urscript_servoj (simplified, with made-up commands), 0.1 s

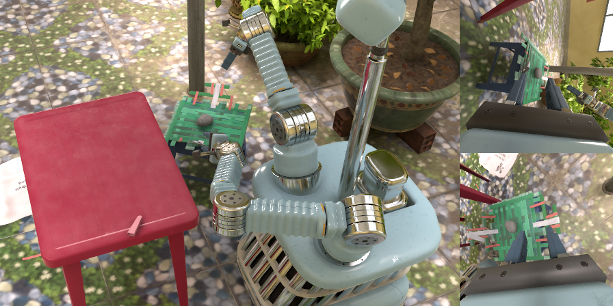R joints 86 37 -31 70 57 75 85, 45 -785 439, 51 -5 -86, -51 -82 -25, 40. L joints -19 96 55 100 22 -33 150, 260 -428 406, 5 -89 -45, -28 -45 85, 41. Torso joints 165. Camera 800 1007 1832, -29 -66 -69, -93 38 3
right: servoj([1.5054, 0.6480, -0.5338, 1.2147, 0.9999, 1.3134, 1.4827])
right: rq_move(145)
left: servoj([-0.3332, 1.6786, 0.9560, 1.7502, 0.3873, -0.5810, 2.6206])
left: rq_move(145)
set_torso([0.165])

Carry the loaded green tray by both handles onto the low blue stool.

right: servoj([1.5084, 0.6467, -0.5348, 1.2065, 0.9976, 1.3230, 1.4871])
left: servoj([-0.3305, 1.6703, 0.9575, 1.7600, 0.3944, -0.5823, 2.6195])
